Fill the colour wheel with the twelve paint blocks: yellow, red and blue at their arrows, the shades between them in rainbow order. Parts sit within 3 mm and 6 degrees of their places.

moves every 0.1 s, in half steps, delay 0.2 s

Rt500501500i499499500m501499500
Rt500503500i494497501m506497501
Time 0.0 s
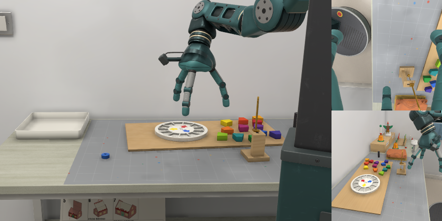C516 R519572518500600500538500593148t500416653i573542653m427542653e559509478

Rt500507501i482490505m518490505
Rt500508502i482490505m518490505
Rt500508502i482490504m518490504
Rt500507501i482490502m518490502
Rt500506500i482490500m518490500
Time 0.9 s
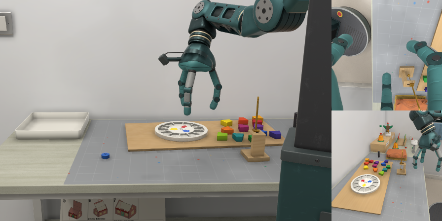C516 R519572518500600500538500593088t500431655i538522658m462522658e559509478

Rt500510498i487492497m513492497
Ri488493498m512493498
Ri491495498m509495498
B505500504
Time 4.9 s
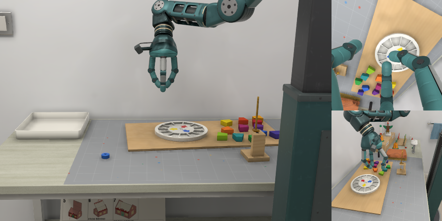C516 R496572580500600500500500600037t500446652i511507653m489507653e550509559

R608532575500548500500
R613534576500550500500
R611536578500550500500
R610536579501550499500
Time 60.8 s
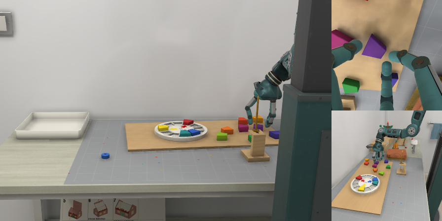C516 R591615610500600500597500474036t500447653i511506653m489506653e598545541

hold
R500500500
hold
Rt500511500i496498500m504498500
Rt500512500
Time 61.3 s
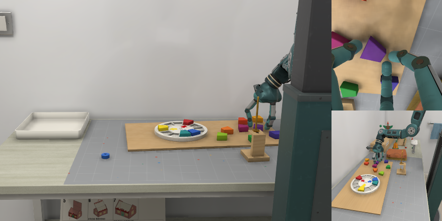C516 R591617610500600500597500474036t500447653i511506653m489506653e598545542

Rt500511500
Rt500508499
Rt500511499i498499498m502499498
Rt500513498i497498498m503498498
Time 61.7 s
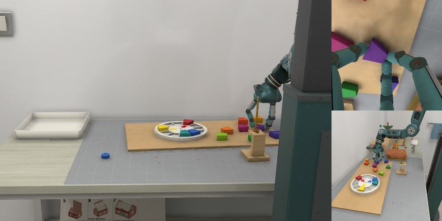C516 R591617610500600500597500474026t500456653i508505653m492505654e598545542

Rt500514497
Ri495497497m505497497
Rt500514497i494497497m506497497
Ri493496496m507496496
hold
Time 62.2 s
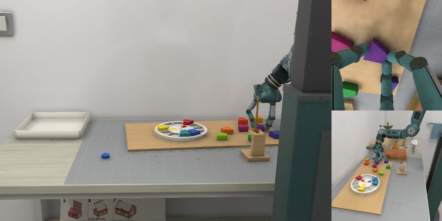C516 R591617610500600500597500474024t500458653i508505653m492505653e598545542

hold
R500480500
R500460500
R499448501
R496452501500498500500
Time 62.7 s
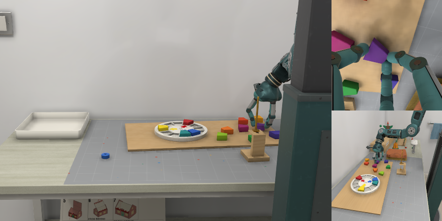C516 R591614610500600500597500474024t500458653i508505653m492505653e598545541

R489464503500486500500
R476480505499470499500
R455490509499442499500
R434496511499418499500
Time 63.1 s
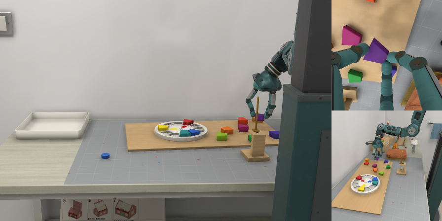C516 R590606610500600500598500480024t500458653i508505653m492505653e598545541

R418496515496404499500
R413496518493398499500
R410494524493396499500
R408494525492398500500
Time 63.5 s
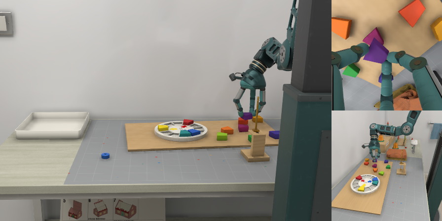C516 R576605613502600499593498538024t500458653i508505653m492505653e595543552

R417496522490406502500
R428496516490414502500
R434496505492414503500
R438496489493404504500
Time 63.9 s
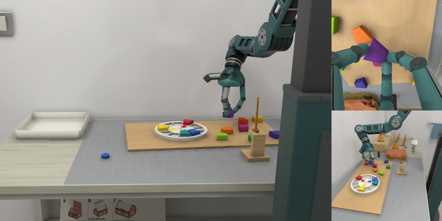C516 R558604617505600495546502589024t500458653i508505653m492505653e583532572

R442496477494394506500
R446498470494390509500
R444498468496390510500
R444500468497390509500
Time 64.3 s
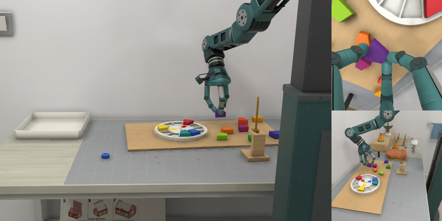C516 R546603615506600494478507597024t500458653i508505653m492505653e568518583

R444500471499390507500
R444500471499390507500
R446500472502394507500
R449500475503402506500
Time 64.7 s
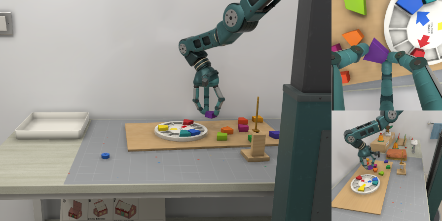C516 R534603609504600496415505553024t500458653i508505653m492505653e556518576

R460500481503422506500
R477500486501450504500
R491500492503474503500
R497500497
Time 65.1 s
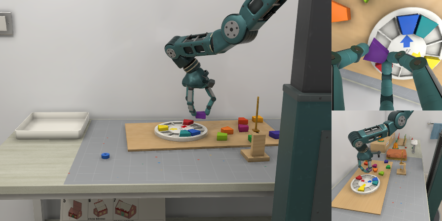C516 R525603605501600499400501493024t500458653i508505653m492505653e554525564

hold
hold
hold
R500508500e499508501
R500520500e499520501
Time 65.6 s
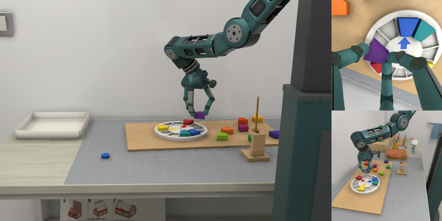C516 R524603604500600500401500486024t500458653i508505653m492505653e555528560

R500528500e500530500
R500524500e500526500
hold
hold
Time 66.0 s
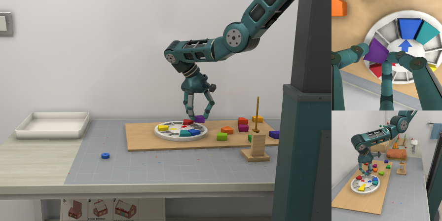C516 R524607604500600500401500486024t500458653i508505653m492505653e555531561

hold
R500500500
hold
R500502500
R503512500
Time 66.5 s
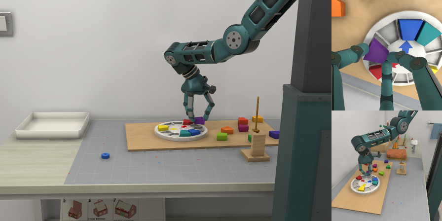C516 R524608604500600500401500486024t500458653i508505653m492505653e555533560

R503522500
R501520501
R500516500
R500514500
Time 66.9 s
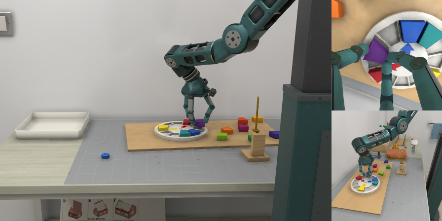C516 R524611604500600500401500486024t500458653i508505653m492505653e554532561

R500512500
R500510500
R500510500
hold
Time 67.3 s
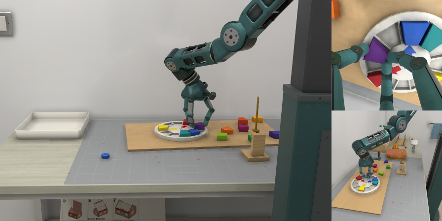C516 R524614604500600500401500486024t500458653i508505653m492505653e553531562

hold
hold
Rt500488500i503501500m497501500
Rt500486501i504502500m496502500
Rt500486501
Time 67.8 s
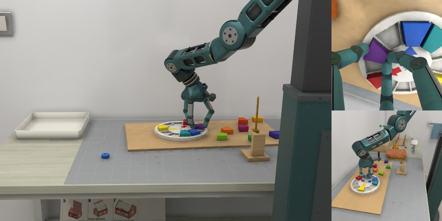C516 R524615604500600500401500486024t500458653i508505653m492505653e552530563

Rt500489499
Rt500498499i499500500m501500500
Rt500502499
Rt500504500
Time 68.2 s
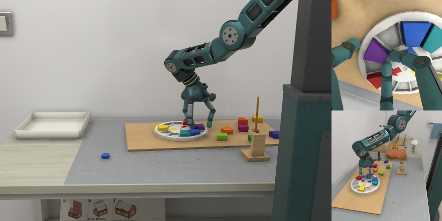C516 R524615604500600500401500486041t500441653i512507653m488507653e552530563

Rt500503500
hold
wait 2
R500486500
R499472499
